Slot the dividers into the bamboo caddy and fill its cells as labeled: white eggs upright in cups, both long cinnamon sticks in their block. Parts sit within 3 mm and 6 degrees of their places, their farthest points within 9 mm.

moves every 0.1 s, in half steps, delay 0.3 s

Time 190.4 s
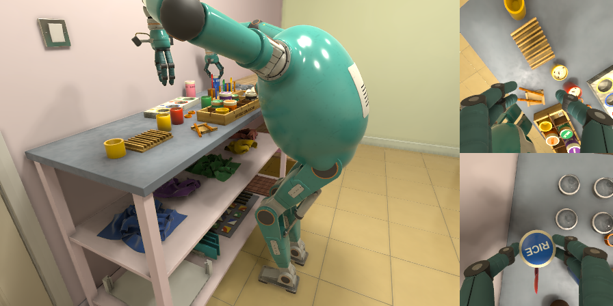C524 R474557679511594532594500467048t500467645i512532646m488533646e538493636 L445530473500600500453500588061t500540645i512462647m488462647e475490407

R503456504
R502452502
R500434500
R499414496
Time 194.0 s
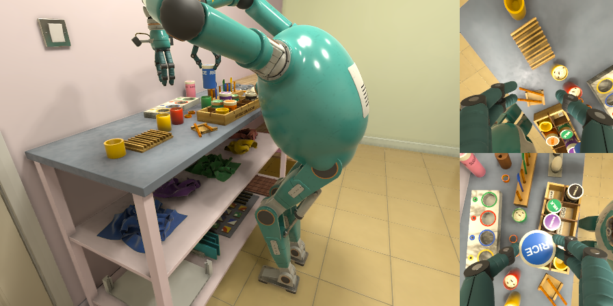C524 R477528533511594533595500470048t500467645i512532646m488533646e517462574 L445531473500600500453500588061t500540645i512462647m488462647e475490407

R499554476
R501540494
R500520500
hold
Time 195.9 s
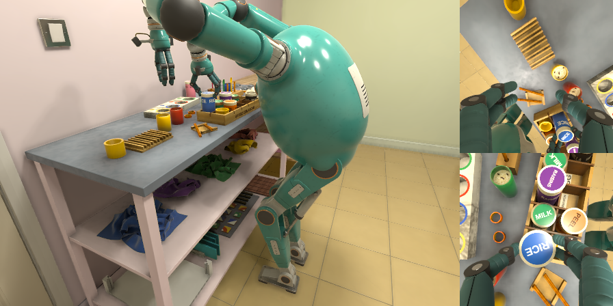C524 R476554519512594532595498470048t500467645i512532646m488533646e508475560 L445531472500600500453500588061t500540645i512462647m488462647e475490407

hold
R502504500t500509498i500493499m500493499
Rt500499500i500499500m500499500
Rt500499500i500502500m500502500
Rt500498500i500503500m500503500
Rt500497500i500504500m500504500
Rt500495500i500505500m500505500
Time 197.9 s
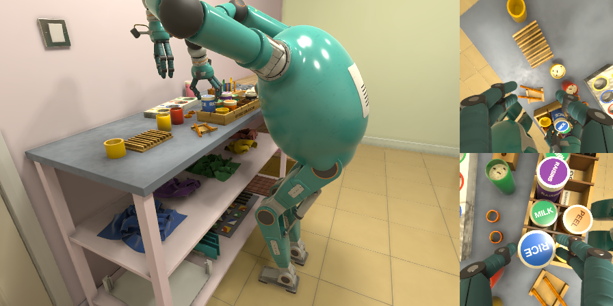C524 R477557518512594532595498470061t500460645i512538646m488538646e507477560 L445524473500600500453500588061t500540645i512462647m488462647e474489408

L500502500
L500506500
L500514500
L498520498
L498524498
L500522500
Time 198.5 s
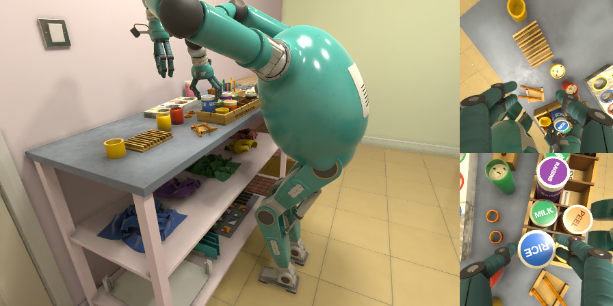C524 R477557518512594532595498470061t500460645i512538646m488538646e507477560 L445525473500600500453500588061t500540645i512462647m488462647e474489408

L500516500
L500508500
hold
hold
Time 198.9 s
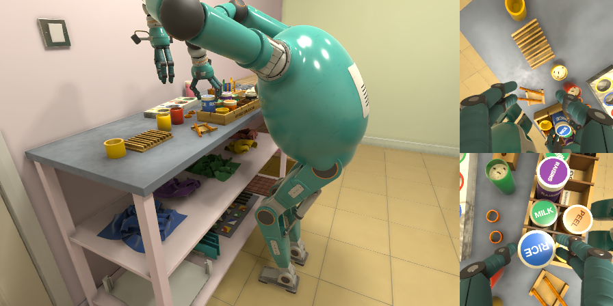C524 R477557518512594532595498470061t500460645i512538646m488538646e507477560 L445529472500600500453500588061t500540645i512462647m488462647e475490407

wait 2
Rt500495500i500505500m500505500
R500496500t500494500i500507500m500507500
R500482502500500498500
R499468506t500497500
R498462528498498500500
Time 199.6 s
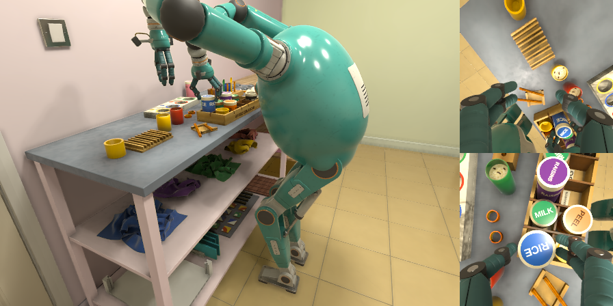C524 R477557518512594532595498470063t500459645i512539646m488539646e507477560 L445530472500600500453500588061t500540645i512462647m488462647e475490407

R497462554496494501500
R496468580494492501500 L502500502498500500500
R495476598494492501500
R496484608494492501500
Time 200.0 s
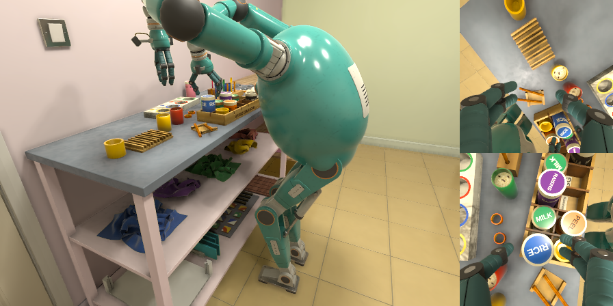C524 R477552520512594531595498470073t500454645i512545646m488545646e509474563 L445530472500600500453500588061t500540645i512462647m488462647e475490407

R496488608492490501500
R496490606492490501500
R496490608492490501500
R496492608492490501500e545502587
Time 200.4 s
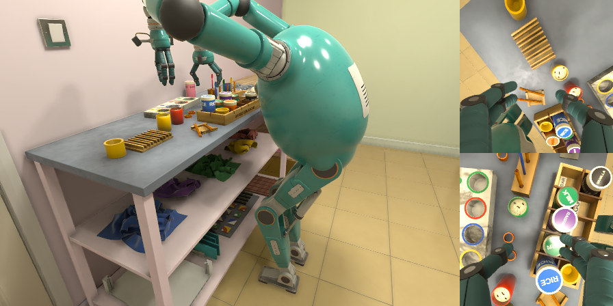C524 R475545541508596527597498477074t500454645i512545646m488545646e513468583 L445530473500600500453500588061t500540645i512462647m488462647e474490407

R496494608492490501500e548504581
R496494606492490501500
R496494608492490501500
R496496608492490501500
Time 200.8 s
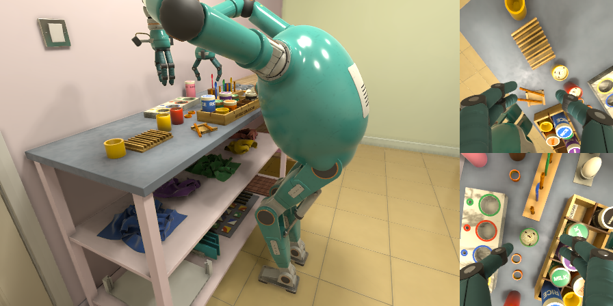C524 R474543565505598520599498485074t500454645i512545646m488545646e522468605 L445530472500600500453500588061t500540645i512462647m488462647e474490407

R496496608492490501500
R496500606492490501500
R496504606492490501500
R496514606492490501500e534522535
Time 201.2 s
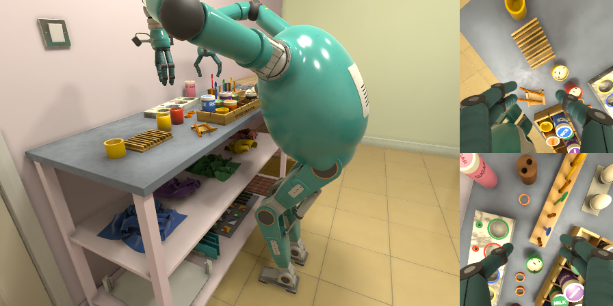C524 R473542589502599514600499493074t500454645i512545646m488545646e533472621 L445530472500600500453500588061t500540645i512462647m488462647e474490407

R497524602492490499500
R496534590494490499500
R498544576494492501500
R499556558496494501500
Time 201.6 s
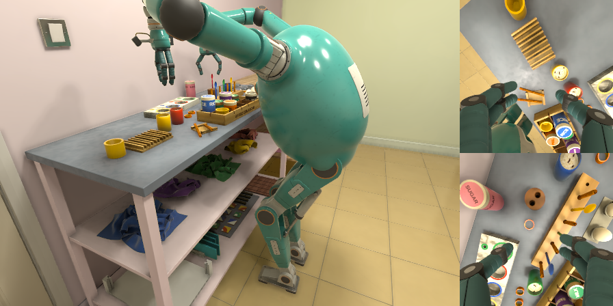C524 R472543612501600507600499501074t500454645i512545646m488545646e542478632 L445530472500600500453500588061t500540645i512462647m488462647e474490407

R499560538496494499500
R499552520
R499540508498498500500
R500522502
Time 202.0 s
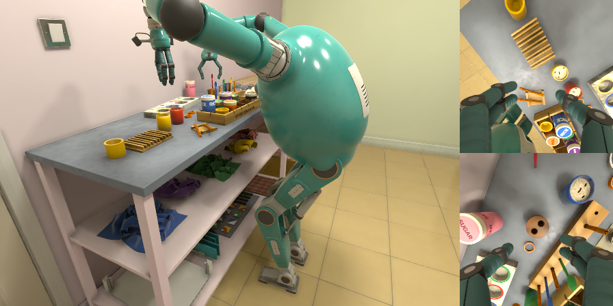C524 R471552629500600502600500507074t500454645i512545646m488545646e545485637 L445530473500600500453500588061t500540645i512462647m488462647e474490407

hold
hold
hold
hold
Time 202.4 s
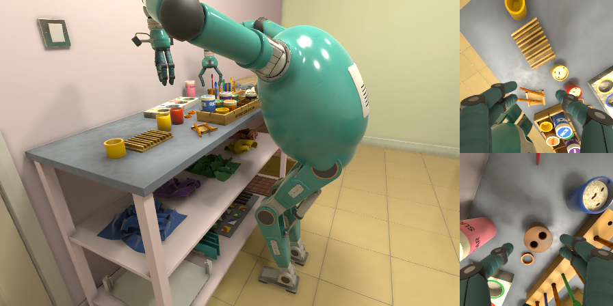C524 R471561632501600500600499509074t500454645i512545646m488545646e544490638 L445530472500600499453500588061t500540645i512462647m488462647e474490407

R502508498500498502500t500505500i500495500m500495500
R504518499
R502526500t500505500i500495500m500495500
R500528500t500505500i500495500m500495500
R500524500t500505500i500495500m500495500
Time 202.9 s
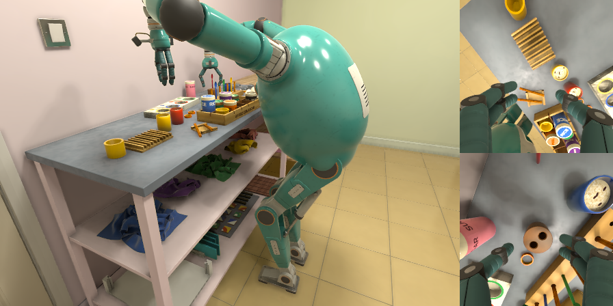C524 R471562632500600500600500510073t500455645i512544646m488544646e545490638 L445530472500600499453500588061t500540645i512462647m488462647e474490407

R500516500t500505500i500495500m500495500
Rt500505500i500495500m500495500
R500502500t500505500i500495500m500495500
Rt500505500i500495500m500495500
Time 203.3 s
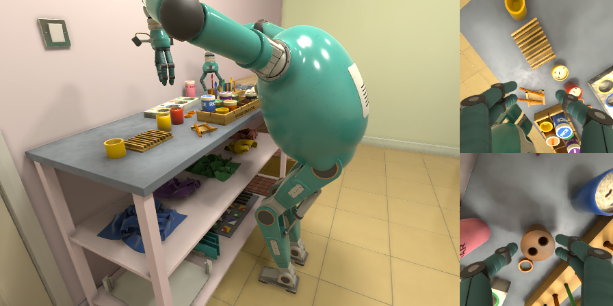C524 R471568632500600500600500510058t500462645i512537646m488537646e544492639 L445530472500600499453501588061t500540645i512462647m488462647e474490407

Rt500501500i500495500m500501500
Rt500503500i500498500m500498500
Rt500509498i500495499m500494499
R500498500t500514497i500491498m500490498
R500484500t500514497i500490498m500490498
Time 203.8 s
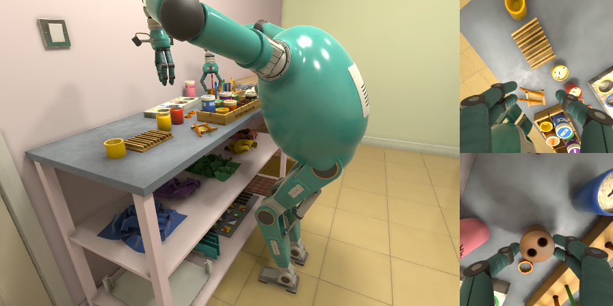C524 R471568632500600500600500510051t500465646i512533647m488534647e544493639 L445530472500600499453500588061t500540645i512462647m488462647e474490407

R500462498t500514497i500489498m500489498
R502436496500498500500e507468493
R503416492
R504406484500498500500
R507410475
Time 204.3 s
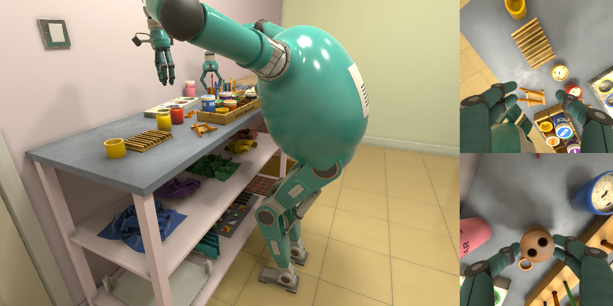C524 R471565632500600500600500510049t500467645i512533646m488533646e545491639 L445530473500600499453501588061t500540645i512462647m488462647e474490407

R513414465500498500500
R516424456
R519436444500498500500
R525450433500496500500e512468487
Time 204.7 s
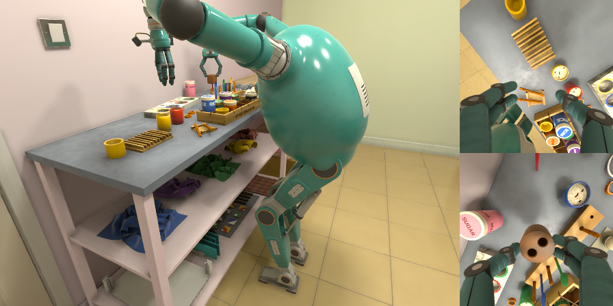C524 R473545629500600500599500512049t500467645i512533646m488533646e547483637 L445530472500600499453501588061t500540645i512462647m488462647e474489407

R528466425e512470487
R528480421498498500500e507478489
R531494413498496500500e503482490
R534506408
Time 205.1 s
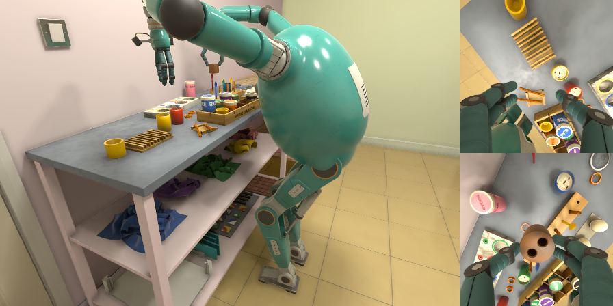C524 R477532619500600500599500513049t500467645i512533646m488533646e550476635 L445530472500600499453501588061t500540645i512462647m488462647e474490407

R534512406500498500500
R535518404500496500500
R535518404498496500500
R534520406498496500500e477480473
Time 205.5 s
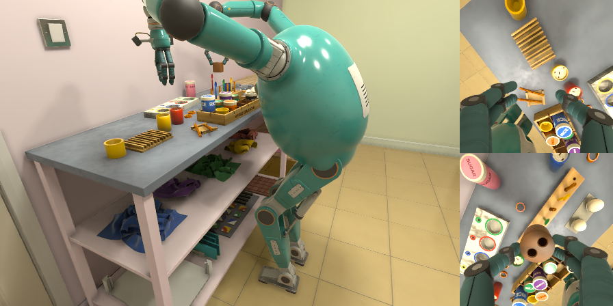C524 R485529598500600500599500516049t500467645i512533646m488533646e551472632 L445530472500600500453500588061t500540645i512462647m488462647e474490407

R534520406e474476466
R535520404498498500500e467478461
R535522404498496500500
R534522406
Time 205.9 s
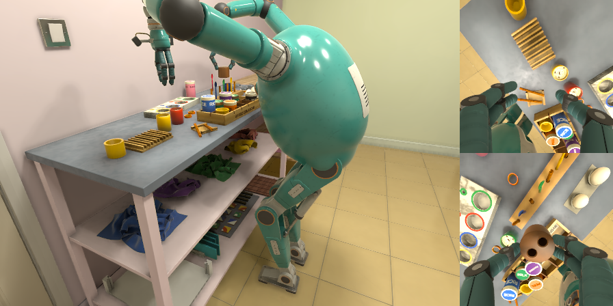C524 R493534577500600500598500518049t500467645i512533646m488533646e547468628 L445530472500600499453501588061t500540645i512462647m488462647e474490407

R534524408498498500500
R534526410
R530528423500498500500e452500447
R522530438e455510460
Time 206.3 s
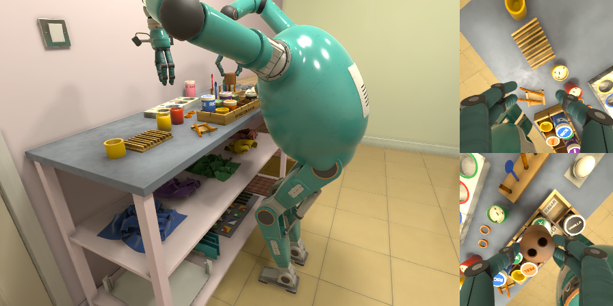C524 R501538556500600500598500520049t500467645i512533646m488533646e539463618 L445530472500600499453501588061t500540645i512462647m488462647e474490407

R512540467498498500500
R504550488
R500548498 L500500500
R500536500
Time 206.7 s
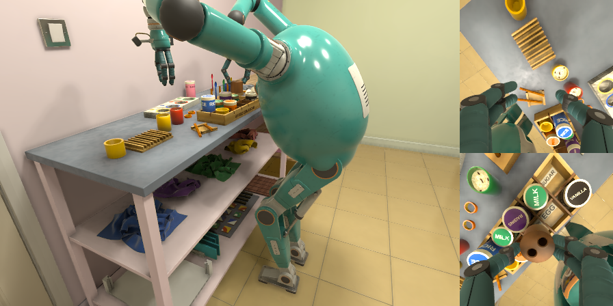C524 R507545539500600501598500522049t500467645i512533646m488533646e528463606 L445530472500600499453501588061t500540645i512462647m488462647e474490407

R500520500
hold
R500500502
hold
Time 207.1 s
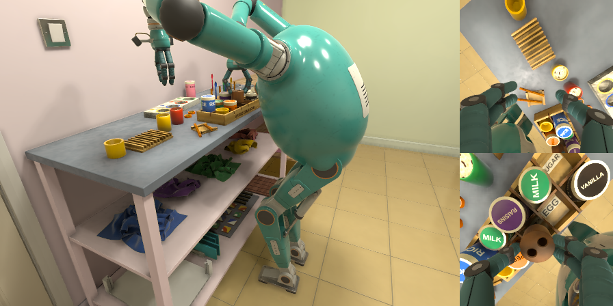C524 R508555537500600500598500522049t500467645i512533646m488533646e523467604 L445530472500600499453501588061t500540645i512462647m488462647e474490407

hold
hold
hold
hold
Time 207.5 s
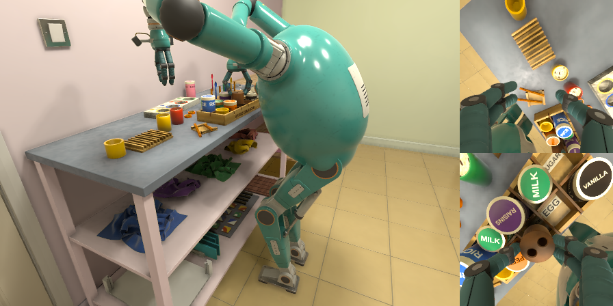C524 R508555537500600500598500522049t500467645i512533646m488533646e523467605 L445530472500600499453501588061t500540645i512462647m488462647e474490407

hold
R500500502504500501500
R502502502508500501500
R502502502
R500504500
R500518500
R500530500
R500538500
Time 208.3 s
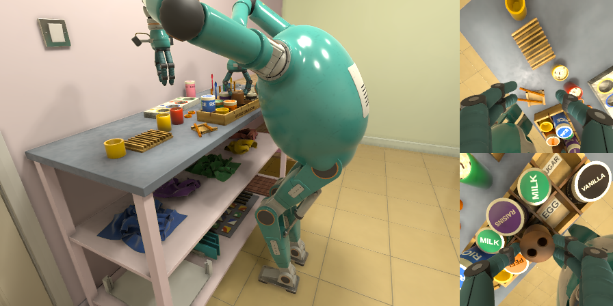C524 R508556538500600503598500522049t500467645i512533646m488533646e523466603 L445530472500600499453500588061t500540645i512462647m488462647e474490407

R500542500e483512488
R502532500
R500518500
R500508500
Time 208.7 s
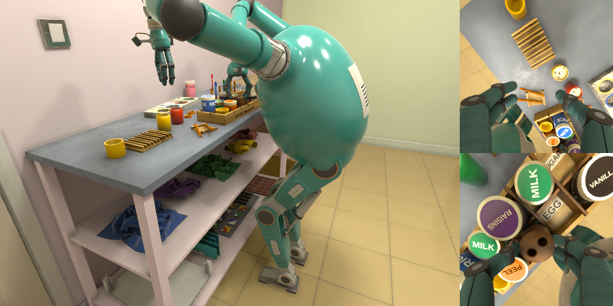C524 R508562538500600503598499522049t500467645i512533646m488533646e520469602 L445530472500600499453501588061t500540645i512462647m488462647e474490407

hold
hold
Rt500507499i500494499m500495500
Rt500499500i500499500m500499500
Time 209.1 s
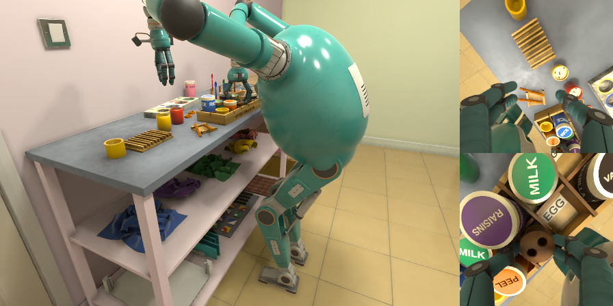C524 R508566538500600503598499522048t500467645i512532646m488533646e518470600 L445530472500600499453501588061t500540645i512462647m488462647e475490407

Rt500498500i500502500m500502500
Rt500498500i500503500m500503500
Rt500497500i500504500m500505500
Rt500495500i500505500m500506500
Rt500495500i500503500m500506501
Rt500495500i500502500m500506501
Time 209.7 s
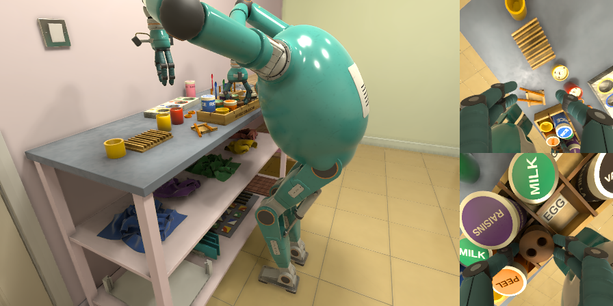C524 R508566538500600503598499522052t500465646i512534647m488534646e518470600 L445530472500600499453501588061t500540645i512462647m488462647e475490407

Rt500498500m500506501
hold
Rt500501500m500506501
hold
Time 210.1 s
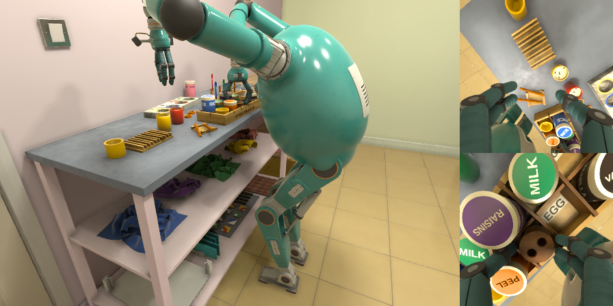C524 R508566538500600503598499522062t500459645i512538646m488539646e518470600 L445530472500600499453500588061t500540645i512462647m488462647e475490407

hold
Rt500505500i500495500m500496500
R502500500m500495500
R502498500t500505500i500495500
Rt500505500i500495500m500495500
Rt500505500i500495500m500495500
Rt500500499i500495500m500495500
Rt500501500i500499500m500499500
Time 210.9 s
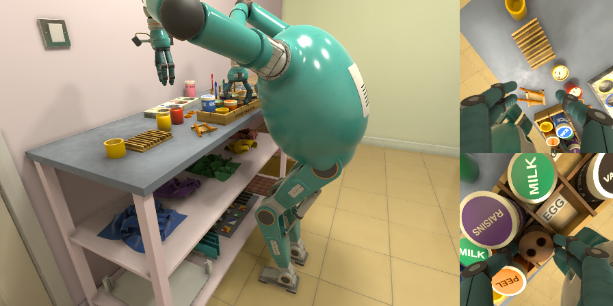C524 R508566538500600503598499522055t500463646i512534647m488537647e518470600 L445530472500600499453501588061t500540645i512462647m488462647e475490407

R500500502500502500500t500505499i500498499m500498499
R499500504500504500500t500510498i500496499m500497499
R499500504500504500500t500511498i500494499m500494499
R500500502500504500500i500493499
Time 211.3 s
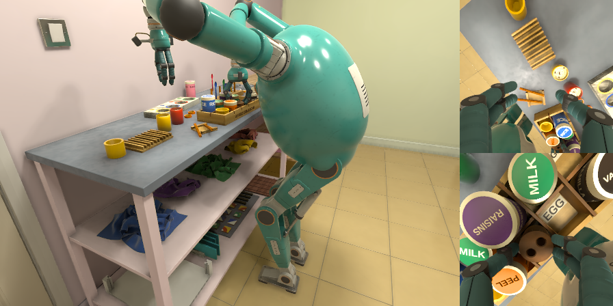C524 R508566538500600503598499522051t500464645i512531647m488533647e518470600 L445530472500600499453500588061t500540645i512462647m488462647e475490407

Rm500493499
Ri500492499
hold
hold
